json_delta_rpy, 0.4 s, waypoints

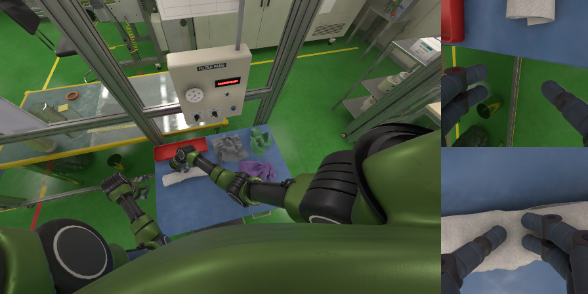R 459 147 856, 0 0 -100, 0 -100 0, 14, tips 0 -16 145, 12 15 146, -12 14 146. L 398 348 912, 47 -14 -87, -88 0 -47, 51, tips 0 35 145, 12 -33 146, -12 -33 146. Base. Camera 95 -14 1773, 45 -11 -88, -23 -97 0

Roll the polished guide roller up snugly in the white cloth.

{"right": {"position": {"x": -6.5, "y": 0.2, "z": -2.3}, "grip": 0.12, "thumb": {"thumb_x": 0.0, "thumb_y": -0.1, "thumb_z": 0.0}, "index": {"index_x": 0.0, "index_y": 0.1, "index_z": 0.0}, "middle": {"middle_x": 0.0, "middle_y": 1.7, "middle_z": 2.0}}, "left": {"position": {"x": 0.1, "y": 0.2, "z": 0.0}, "thumb": {"thumb_x": 0.0, "thumb_y": 0.3, "thumb_z": 0.0}, "index": {"index_x": 0.0, "index_y": -1.1, "index_z": 0.2}, "middle": {"middle_x": 0.0, "middle_y": -0.1, "middle_z": 0.2}}, "base": {"forward": 0.1, "left": 0.0, "turn_left": 0.0}}
